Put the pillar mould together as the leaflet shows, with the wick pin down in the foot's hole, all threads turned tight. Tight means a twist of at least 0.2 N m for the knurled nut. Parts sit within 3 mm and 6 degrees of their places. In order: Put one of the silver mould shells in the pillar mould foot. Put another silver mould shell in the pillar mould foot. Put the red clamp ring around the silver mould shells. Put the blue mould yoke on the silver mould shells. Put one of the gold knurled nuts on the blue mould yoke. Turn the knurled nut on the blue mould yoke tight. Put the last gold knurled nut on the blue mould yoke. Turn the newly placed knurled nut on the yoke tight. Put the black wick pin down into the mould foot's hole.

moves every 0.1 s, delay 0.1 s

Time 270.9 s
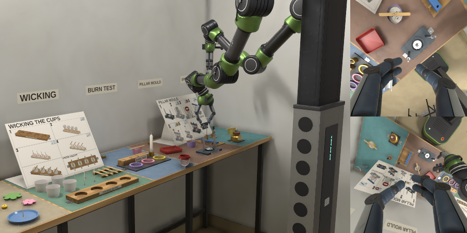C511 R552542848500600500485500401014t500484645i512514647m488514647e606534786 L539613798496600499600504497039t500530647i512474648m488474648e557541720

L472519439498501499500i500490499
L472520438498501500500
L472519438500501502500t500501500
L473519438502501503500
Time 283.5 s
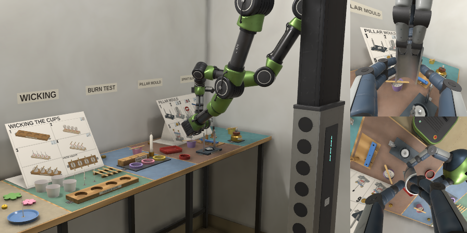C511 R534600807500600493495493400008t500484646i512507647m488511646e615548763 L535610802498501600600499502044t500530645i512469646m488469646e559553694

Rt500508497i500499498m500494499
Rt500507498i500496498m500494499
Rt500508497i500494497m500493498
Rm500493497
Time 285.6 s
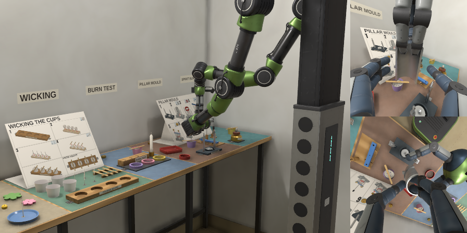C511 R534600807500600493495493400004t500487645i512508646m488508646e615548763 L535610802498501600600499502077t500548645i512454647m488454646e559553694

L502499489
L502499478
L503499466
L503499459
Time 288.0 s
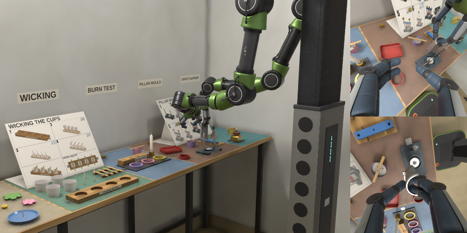C511 R540622809505600494566492425003t500487645i512508646m488507646e626553762 L518613776493574567598494517029t500523644i512477646m488477645e568558678

R509523497500489501500t500507498i500494498m500493497 L473502489458494493500t500502501i500499501m500499501
R504514498 L471503488460494493500m500498501
L473502488465495494500
L476501488472496495500
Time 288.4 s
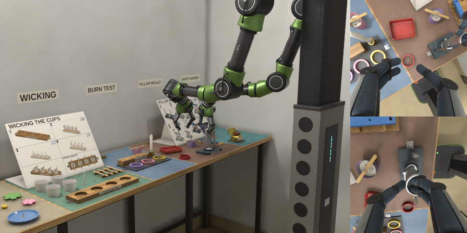C511 R545630808506600495578492438004t500486645i512508647m488507646e630554761 L509615772496596527597497526032t500525645i512475647m488476647e555553691

L483499490481497497500
hold
hold
hold
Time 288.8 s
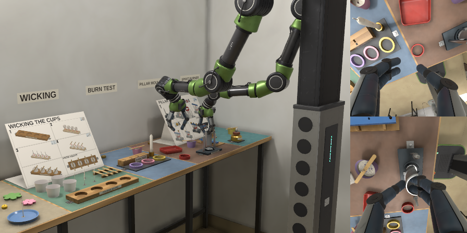C511 R545631808506600495578492438004t500486645i512508647m488507646e631555761 L502615768500600501595500530033t500525646i512475647m488476647e546547701

hold
hold
hold
R501501500502499501500
R501504500503498501500
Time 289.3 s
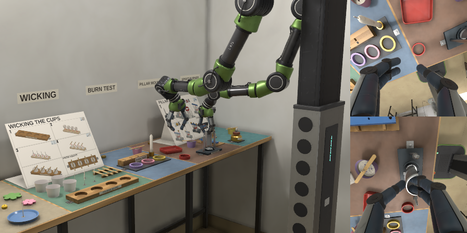C511 R545631808505600495578493438004t500486645i512508647m488507646e631554761 L502615768500600500595500530033t500525646i512475647m488476647e546547701

R502506500504498501500
R502506500504498501500
R501507500
R501507500
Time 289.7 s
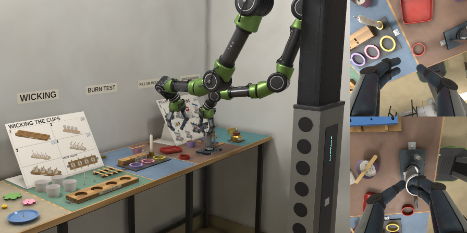C511 R545633808505600499580496440004t500486645i512508647m488507646e631555760 L502615768500600500595500530033t500525646i512475647m488476647e546547701

R501507500
R501506500
R501506499
R501504499
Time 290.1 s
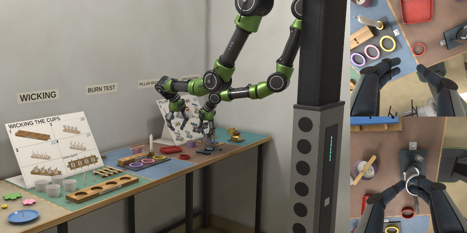C511 R545635808505600500580496440004t500486645i512508647m488507646e631555760 L502615768500600500595500530033t500525646i512475647m488476647e546547701

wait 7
Rt500505498i500496498m500496498
Rt500501500i500499500m500499500
Rt500499500i500501500m500501500
Rt500497500i500503500m500503500
Rt500496500i500504500m500504500
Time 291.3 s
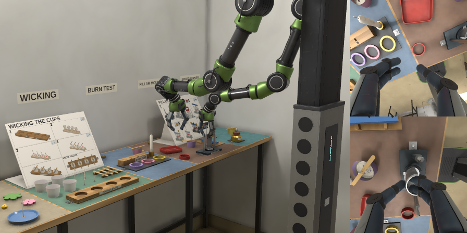C511 R545636808504600500580497440006t500485646i512509647m488508646e631555760 L502615768500600500595500530033t500525646i512475647m488476647e546547701

R501500500t500494500i500510500m500508500
Rt500494500i500511500m500510501
Rt500498500i500507500m500507501
hold
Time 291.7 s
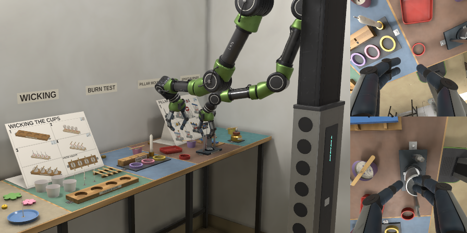C511 R545636808504600500580496440021t500479646i512518647m488516646e631555760 L502615768500600500595500530033t500525646i512475647m488476647e546547701

hold
Rm500501500
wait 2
R501488499t500501500i500499500m500499500 L502491501500498500500
R501476500t500507498i500495499m500495499 L504481503500495500500
R500459504500503500500t500504500i500496500m500497500 L507467506500490500500
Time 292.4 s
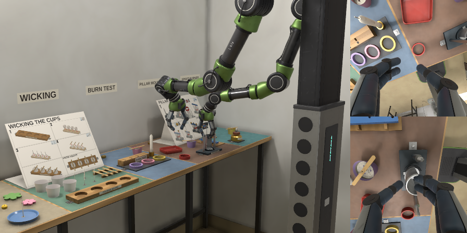C511 R545635808504600500580496440021t500480646i512519647m488518647e631555760 L502614768500600500595500531033t500525646i512475647m488476647e546547701

R501446509500506500500t500507498i500495499m500495499 L509456508500484500500
R500438519500510500500t500513495i500489496m500490496 L510446509500477500500
R500435528500512500500t500499500i500499500m500499500 L512441510500472499500
R499435535499515500500t500496502i500502501m500502501 L512437511500468499500
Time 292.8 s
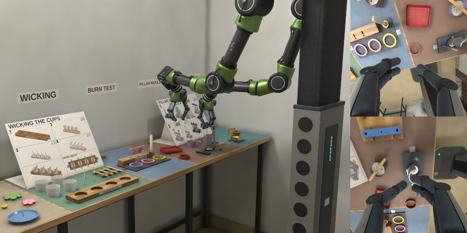C511 R545618812504600500576497435003t500491642i512511645m488511644e633555760 L505600771499600500588501548033t500525646i512475647m488476647e549549700

R499436538499517500500 L512436512500466499500
R498435539499519500500 L512436512500466499500
R498435538499520500500 L512437511500467500500
R499435538499521500500t500499500 L512441510500472500500
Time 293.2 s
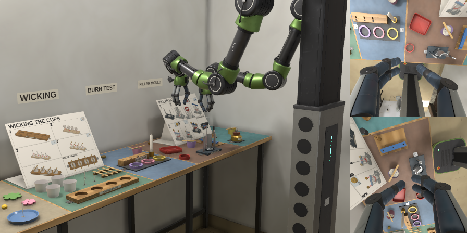C511 R544598824503600498562496422013t500485645i512514646m488514646e627553765 L508580775500600500565500576033t500525646i512475647m488476647e551550699

R499435537500520500500 L511447509500477500500
R499435538500520500500 L509457507500484499500
R499435537500518500500 L507468505500489499500
R499438536500516500500 L504481503
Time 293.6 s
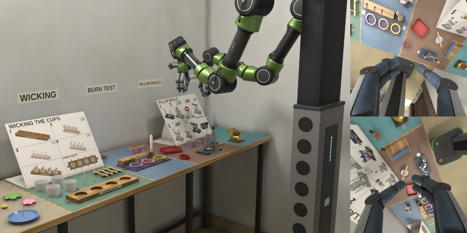C511 R544577836502600497543496410014t500484645i512515646m488515646e619547773 L511564777500600500544500590033t500525646i512475647m488476647e552549702

R499442533500513500500
R499453526500509500500
R500465519500506500500
R501479511
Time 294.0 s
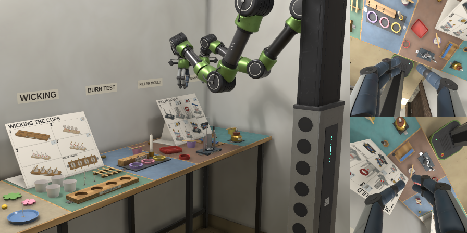C511 R543560847501600496530496405014t500484645i512515646m488515646e611540782 L512561778501600500540500591033t500525646i512475647m488476647e551548703

R501489505
hold
hold
hold
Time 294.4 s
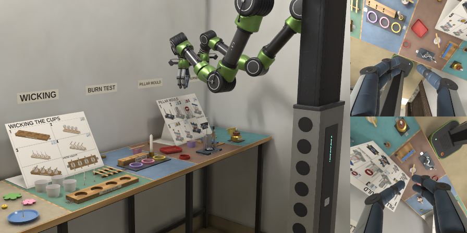C511 R543556849501600496528496404014t500484645i512515646m488515646e609537785 L512561778501600500541500591033t500525646i512475647m488476647e551548703

hold
B503495500
B508485500
B515473500
B520463500
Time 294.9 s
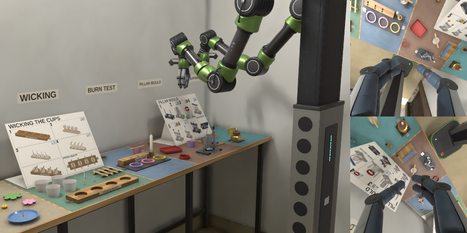C511 R544555851502600497529497404014t500484645i512515646m488515646e609537788 L512560781501600500541499591033t500525646i512475647m488476647e552548706

B525455499
B528448499
B531444499
B531442499
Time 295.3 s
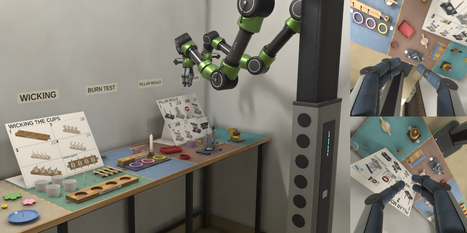C511 R551557876501600496528496404014t500484645i512515646m488515646e615537808 L519561805501600500541500591033t500525646i512475647m488476647e557548727

B531443499
B529446500
B526452500
B522459499
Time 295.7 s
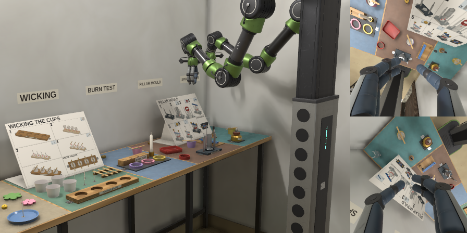C511 R559556902501600496528496404014t500484645i512515646m488515646e623537834 L527561831501600500541500591033t500525646i512475647m488476647e565548753

B518467499
B512477500
B506489500
hold
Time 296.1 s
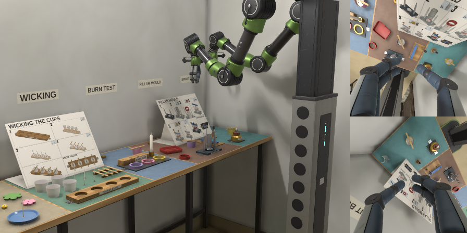C511 R564557916501600496528496404014t500484645i512515646m488515646e628537850 L532561846500600499541500591033t500525646i512475647m488476647e570548768

hold
hold
hold
hold
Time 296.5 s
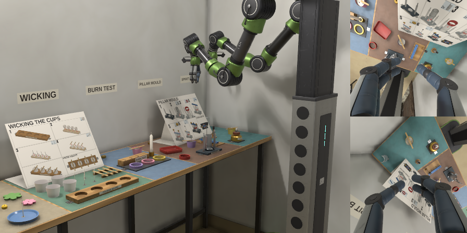C511 R563556914501600497528496404014t500484645i512515646m488515646e628537851 L531560843501600500541500591033t500525646i512475647m488476647e570548769

hold
hold
hold
hold
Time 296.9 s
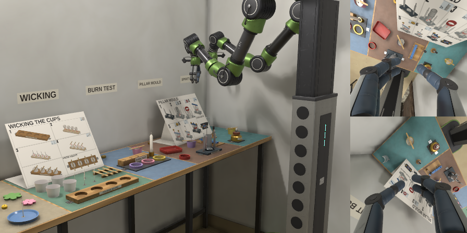C511 R563556916501600496528496404014t500484645i512515646m488515646e628537851 L532561845501600500541500591033t500525646i512475647m488476647e570548770

hold
hold
hold
hold
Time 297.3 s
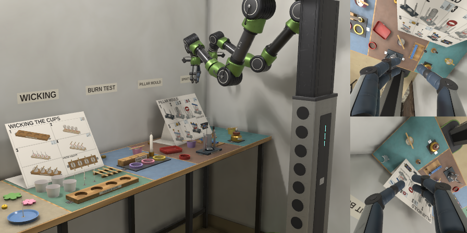C511 R563556915501600496528496404014t500484645i512515646m488515646e628537851 L531561844501600500541500591033t500525646i512475647m488476647e570548769

L501500500
R501502499 L501502499
R501506498e499506501 L501506498e499507501
R501512498e499513501 L501512498e499513501
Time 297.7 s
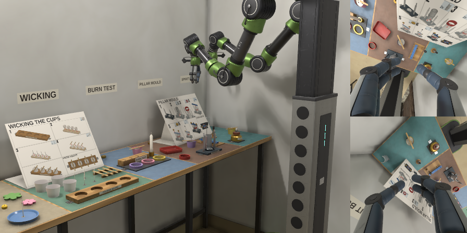C511 R563557915501600496528496404014t500484645i512515646m488515646e628537851 L531561845501600500541500591033t500525646i512475647m488476647e570548769

R501518499e498519501 L501518499e498520502
R501524500e499523501 L501524500e499524502
R501529500e500526501 L501529500e500527500
R501533499e500528500 L501533499e500528499
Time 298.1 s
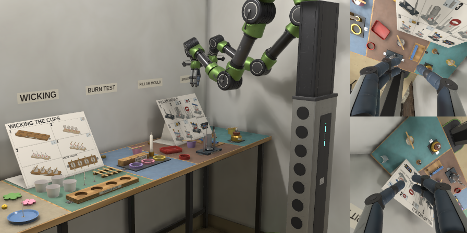C511 R563563915501600496528496404014t500484645i512515646m488515646e628542851 L531567844501600500541500591033t500525646i512475647m488476647e570553769

R501532499e500528500 L501532499e500528499
R501530498e500527500 L501530499e500528500
R501528499e499527501 L501528499e499527501
R501527499e499527501 L501528499e499527501
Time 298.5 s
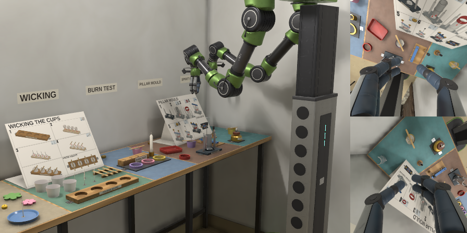C511 R563573915501600496528496404014t500484645i512515646m488515646e629552851 L531578845501600500541500591033t500525646i512475647m488476647e571563769

R501526499e499526501 L501527499e499527501
R501525499e498526501 L501525499e498526502
R501526499e499526501 L501526499e499527501
R501526499e499526501 L501526499e498527502
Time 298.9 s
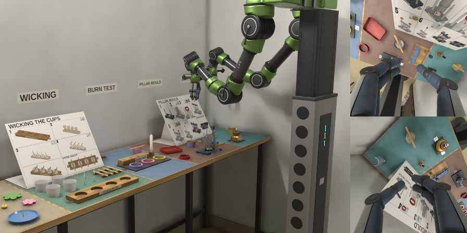C511 R563582915501600496528496404014t500484645i512515646m488515646e629561851 L531587845501600500541500591033t500525646i512475647m488476647e571572769

R501528499e499527501 L501528499e499527501
R501527499e499527501 L500527499e499527501
R501526499e499526501 L500526499e498527502
R501527500e499526501 L500527499e499527501
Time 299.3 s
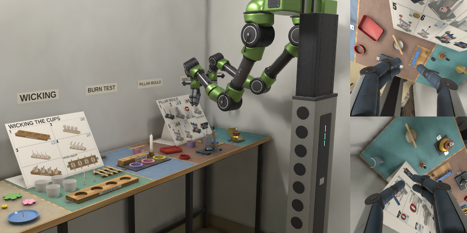C511 R563591915501600496528496404014t500484645i512515646m488515646e629569851 L531596844501600500541500591033t500525646i512475647m488476647e571580769

R501526500e499526501 L501526499e499527501
R501527499e499526501 L501527499e499527501
R501526499e498526501 L501526499e499527501
R500526499e498526501 L501526499e499527501
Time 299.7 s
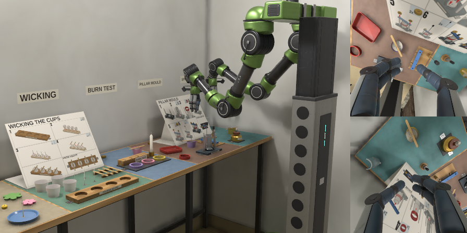C511 R563600915501600496528496404014t500484645i512515646m488515646e629578851 L531604844501600500541500591033t500525646i512475647m488476647e571589769

R500526499e498526501 L501526499e499527502
R501527499e499527501 L501527500e499527501
R501528499e499527501 L501528500e499527501
R501527499e499527501 L501527500e499527501
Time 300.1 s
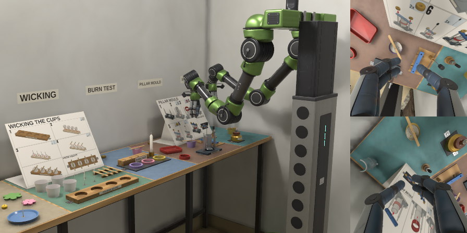C511 R563609915501600496528496404014t500484645i512515646m488515646e629587851 L531613844501600500541500591033t500525646i512475647m488476647e571598769

R501527499e499527501 L501528499e499527501
R501526499e499527501 L501527499e499527501
R501525499e499526501 L501526499e499527501
R501522500e498525502 L500522499e498526503
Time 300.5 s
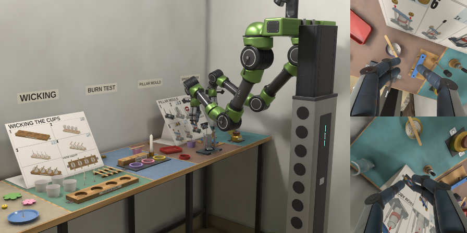C511 R563617915501600496528496404014t500484645i512515646m488515646e629596851 L532622844501600500541500591033t500525646i512475647m488476647e571607769

R501517500e497521502 L500517499e497522503
R501512500e498515502 L500511499e497515503
hold
hold
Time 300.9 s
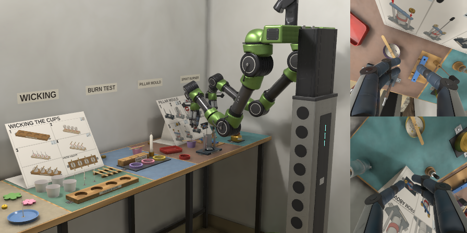C511 R563623915501600496528496404014t500484645i512515646m488515646e628603851 L531627844501600500541500591033t500525646i512475647m488476647e570615769

hold
hold
R508500505
R514500514
R519500530
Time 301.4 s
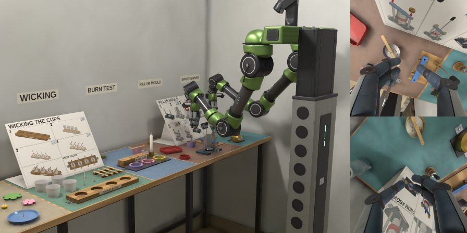C511 R564623915501600496528496404014t500484645i512515646m488515646e629604851 L531628844501600500541500591033t500525646i512475647m488476647e570615769

R518500543
R508500555
R495500561 L501500500
R483499562
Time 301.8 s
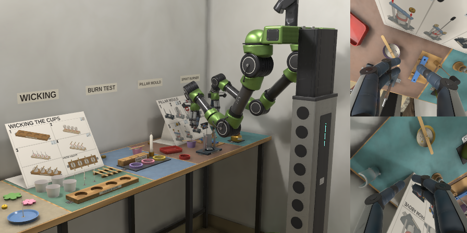C511 R569624927502600496528496404014t500484645i512515646m488515646e630602857 L531628844501600500541500591033t500525646i512475647m488476647e570615769

R476500560
R477504551
R480510540
R488516525
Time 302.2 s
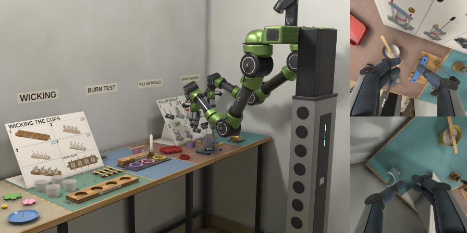C511 R563624947502600495528495404014t500484645i512515646m488515646e624587870 L531628845501600500541500591033t500525646i512475647m488476647e570615769

R493518513501499501500
R497514504
hold
hold
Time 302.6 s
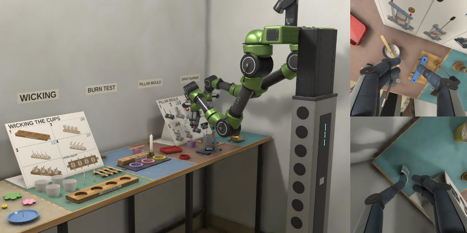C511 R560630954502600496529495404014t500484645i512515646m488515646e621579874 L531628845501600500541500591033t500525646i512475647m488476647e570615769

hold
hold
hold
hold
R501506499
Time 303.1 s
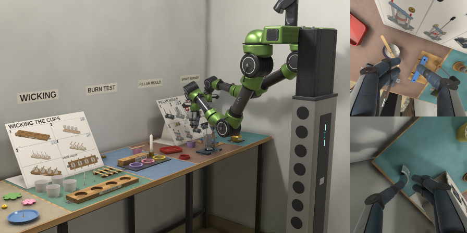C511 R560630954501600496529496404014t500484645i512515646m488515646e622580874 L531628845501600500541500591033t500525646i512475647m488476647e570615769

R501512499500501500500
R502518499
R501519499
R501517499
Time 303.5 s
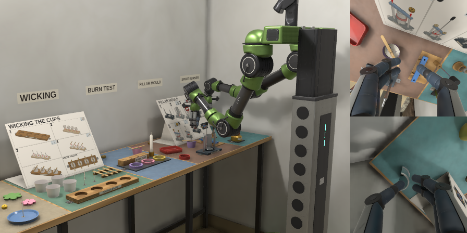C511 R560634954501600496528496404014t500484645i512515646m488515646e622580874 L531628845501600500541500591033t500525646i512475647m488476647e570615769

R501513499
hold
R501503499
hold
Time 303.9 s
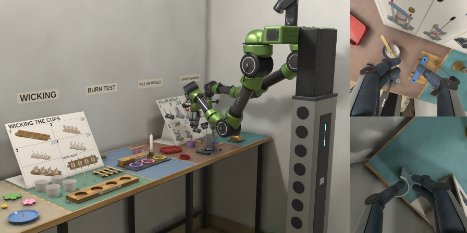C511 R560639954501600496528496404014t500484645i512515646m488515646e622580874 L531628845501600500541500591033t500525646i512475647m488476647e570615769

hold
R501499498
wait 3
Rt500504500i500496500m500497500
Rt500505500i500495500m500496500
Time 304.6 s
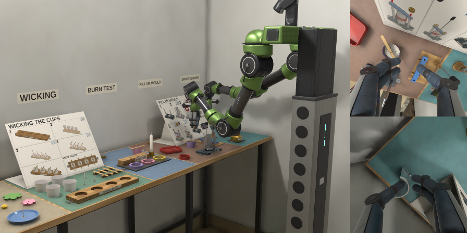C511 R560639954501600496528496404014t500484645i512515646m488515646e622580874 L531628845501600500541500591033t500525646i512475647m488476647e570615769

Rm500496500
Rt500505500i500495500m500496500
Rt500505500i500495500m500496500
Rt500505500i500495500m500496500
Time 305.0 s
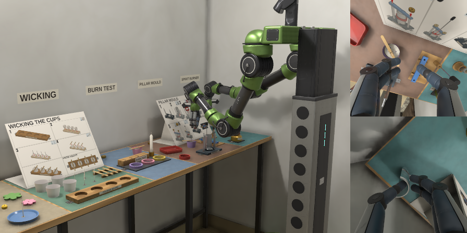C511 R560639954501600496528496404004t500489645i512510647m488511646e622580874 L531628845501600500541500591033t500525646i512475647m488476647e570615769

Rt500504500i500496500m500495500
Rt500501500i500499500m500499500
Rt500505497i500496498m500497498
Rt500510494i500492496m500493496
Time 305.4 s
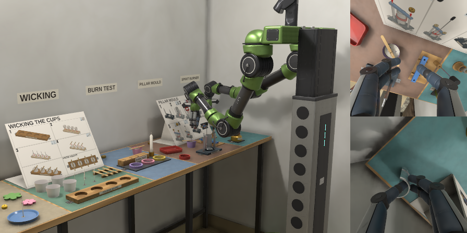C511 R560639954501600496528496404000t500492646i512507647m488508647e622580874 L531628845501600500541500591033t500525646i512475647m488476647e570615769

Rt500513493i500490495m500491495
Rm500491496
Rt500511495
hold
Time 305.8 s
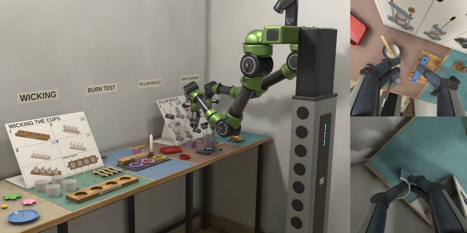C511 R560639954501600496528496404000t500494644i512506646m488507646e622580874 L531628845501600500541500591033t500525646i512475647m488476647e570615769

hold
hold
R502498498
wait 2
R501498499
hold
